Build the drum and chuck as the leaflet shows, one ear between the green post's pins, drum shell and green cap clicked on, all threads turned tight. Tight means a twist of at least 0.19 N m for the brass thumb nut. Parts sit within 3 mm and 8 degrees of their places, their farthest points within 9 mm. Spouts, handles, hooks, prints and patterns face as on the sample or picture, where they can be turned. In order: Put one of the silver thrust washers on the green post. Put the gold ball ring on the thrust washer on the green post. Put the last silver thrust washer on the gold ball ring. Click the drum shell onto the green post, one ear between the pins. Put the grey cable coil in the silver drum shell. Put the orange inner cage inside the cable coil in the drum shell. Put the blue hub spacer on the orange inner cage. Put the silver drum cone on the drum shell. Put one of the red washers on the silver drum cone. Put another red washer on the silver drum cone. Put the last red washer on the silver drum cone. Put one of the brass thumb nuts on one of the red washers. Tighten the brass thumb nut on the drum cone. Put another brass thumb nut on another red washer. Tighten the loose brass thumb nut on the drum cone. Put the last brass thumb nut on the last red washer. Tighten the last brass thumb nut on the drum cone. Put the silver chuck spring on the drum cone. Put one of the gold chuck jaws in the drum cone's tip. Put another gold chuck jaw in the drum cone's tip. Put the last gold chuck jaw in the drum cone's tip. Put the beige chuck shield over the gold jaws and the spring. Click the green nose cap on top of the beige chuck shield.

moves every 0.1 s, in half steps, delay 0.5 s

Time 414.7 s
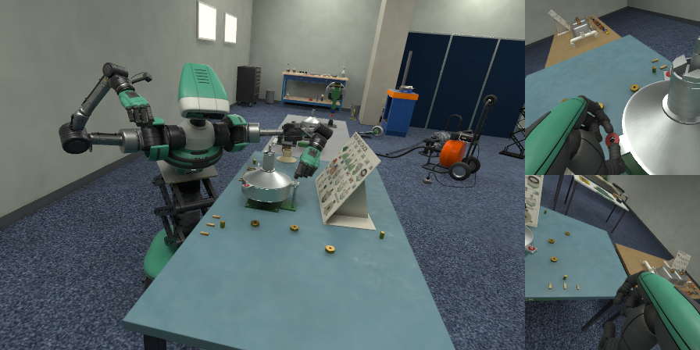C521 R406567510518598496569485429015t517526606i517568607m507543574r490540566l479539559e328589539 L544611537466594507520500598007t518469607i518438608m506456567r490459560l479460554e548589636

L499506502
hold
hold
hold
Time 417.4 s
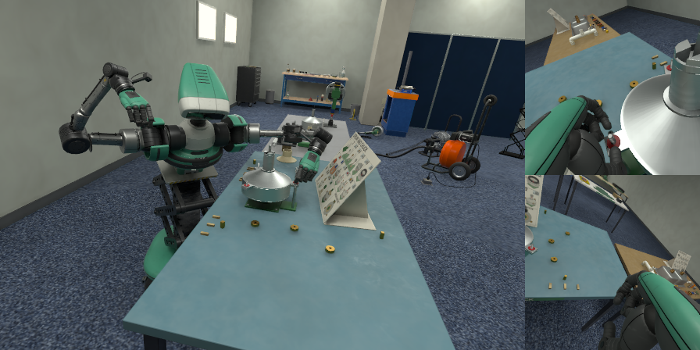C521 R406567510518598496569485429015t517526606i517568607m507543574r490540566l479539559e328589539 L544614537466594507520500598016t517475606i517431608m506456574r490460566l478461560e549591637

hold
hold
B500500504
B500501515
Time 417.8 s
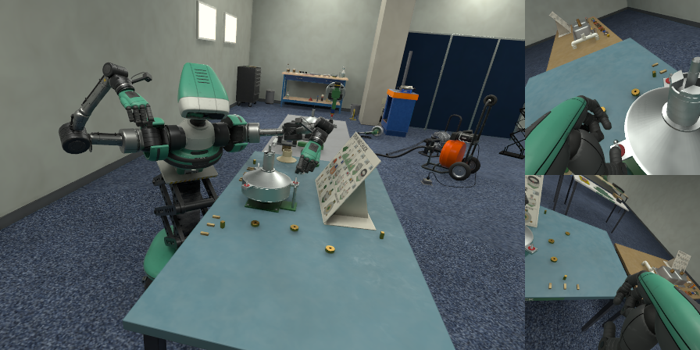C521 R406567510518598496569485429015t517526606i517568607m507543574r490540566l479539559e328589539 L544605537466594507520500598016t517475606i517431608m506456574r490460566l478461560e548588634

B500502531
B500503547
B501504559
B501504566
B500504569
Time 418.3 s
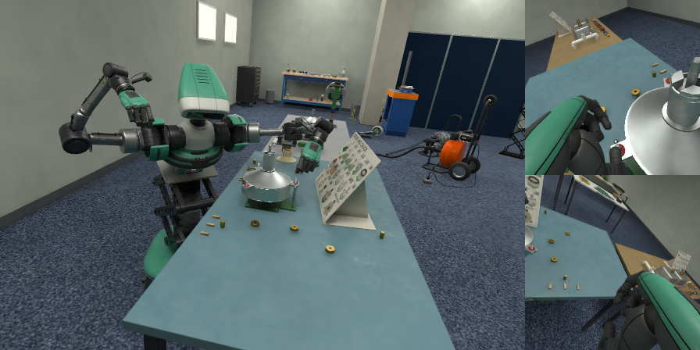C521 R406567510518598496569485429015t517526606i517568607m507543574r490540566l479539559e328589538 L544605537466594507520500598016t517475606i517431608m506456574r490460566l478461560e548588635

B500504568
B500504563
B500503553
B500503539
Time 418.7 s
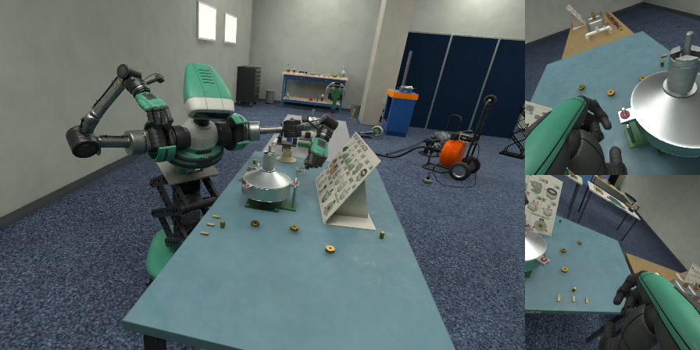C521 R424567511518598499577485438015t517526606i517568607m507543574r490540566l479539559e343589529 L557605556466594502507500600016t517475606i517431608m506456574r490460566l478461560e549588653

B501502523
hold
hold
hold
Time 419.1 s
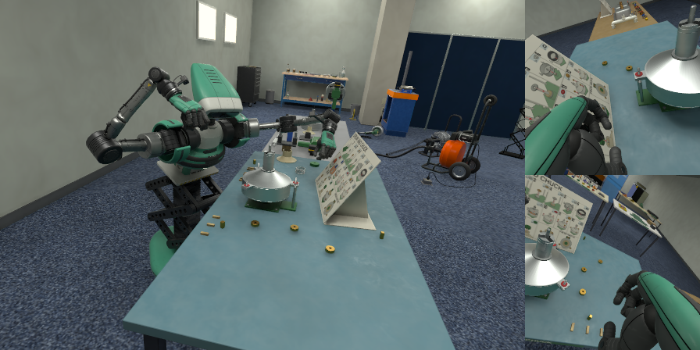C521 R451567517518598502588485455015t517526606i517568607m507543574r490540566l479539559e368589518 L573605587466594495487500599016t517475606i517431608m506456574r490460566l478461560e545588680

hold
hold
hold
hold
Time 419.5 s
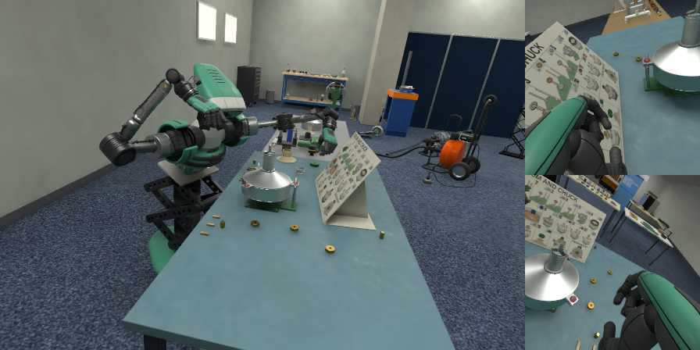C521 R462567520518598503591485462015t517526606i517568607m507543574r490540566l479539559e379588515 L578605600466594492479501598016t517475606i517431608m506456574r490460566l478461560e542588691

hold
L500484500
L504470505500498500500
L518460527500492500500
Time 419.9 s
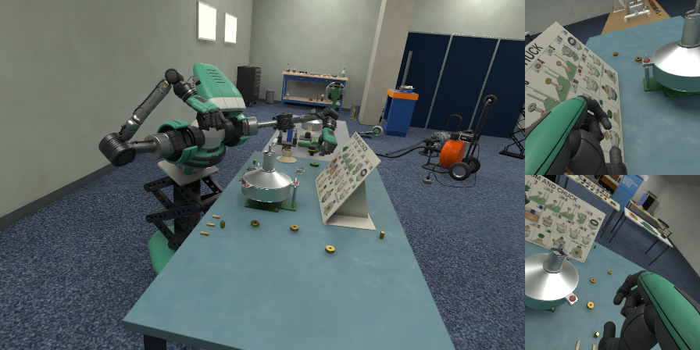C521 R462567520518598503591485462015t517526606i517568607m507543574r490540566l479539559e378589515 L577605600466594493479500598016t517475606i517431608m506456574r490460566l478461560e542588691

L536462551500484500500
L551474571500474500500
L557486579502468501500
L561496582503464499500e483500544
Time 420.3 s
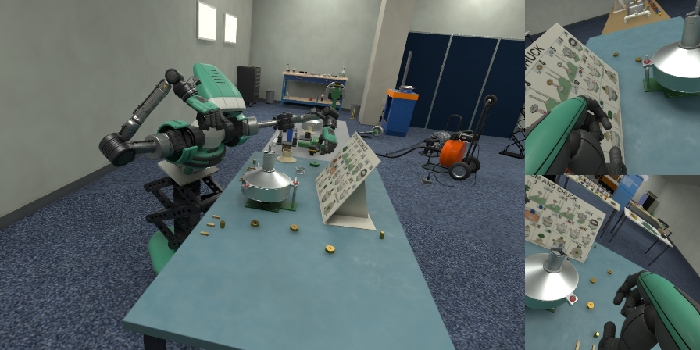C521 R462567520518598504591485462015t517526606i517568607m507543574r490540566l479539559e378589515 L577603600466594492479500598016t517475606i517431608m506456574r490460566l478461560e542587690

L561502582501464498500e484498542
L561504582501464498500e485500536
L561506582503464499500e488502528
L561506582503464499500
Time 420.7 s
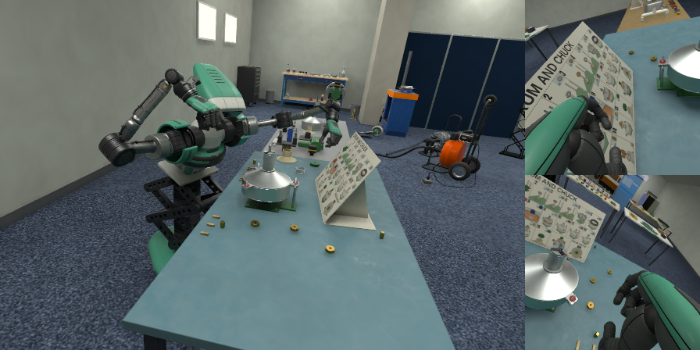C521 R461567520518598504591485462015t517526606i517568607m507543574r490540566l479539559e378589515 L584597609467594489468500595016t517475606i517431608m506456574r490460566l478461560e541586694

L560506583501464498500
L559504581501464498500
L561504582501464498500
L559504581501464498500
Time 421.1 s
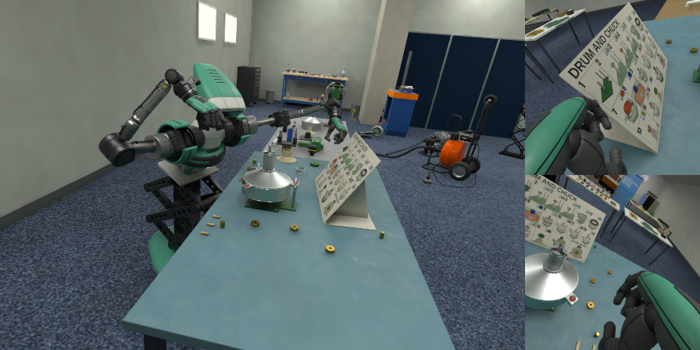C521 R461567520518598504591485462015t517526606i517568607m507543574r490540566l479539559e378589515 L598597626472594481444500583016t517475606i517431608m506456574r490460566l478461560e538586702

L559506581503464499500
L559512581503464499500e501494498
L559518578501464498500e501494498
L555534573501464498500e499502502
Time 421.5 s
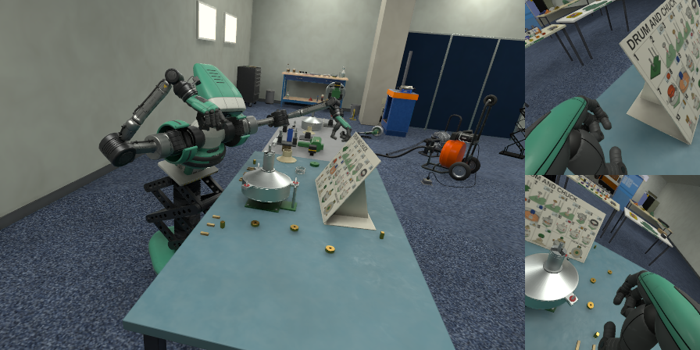C521 R461567520518598503591485462015t517526606i517568607m507543574r490540566l479539559e379589515 L613598646479594474422499562016t517475606i517431608m506456574r490460566l478461560e535587707

L549554564501464498500
L539574550501464498500
L526588537504464498500
L513594521504466498500
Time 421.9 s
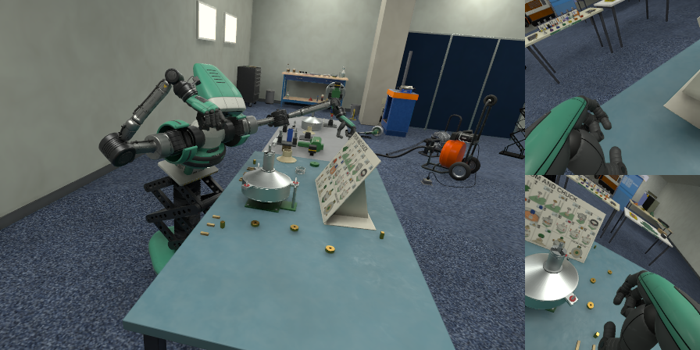C521 R462567520518598504591485462015t517526606i517568607m507543574r490540566l479539559e378589515 L625600661485595471409498542016t517475606i517431608m506456574r490460566l478461560e535587707

L503594509501472498500
L501584503500482500500
L500570500500490500500
L498550499
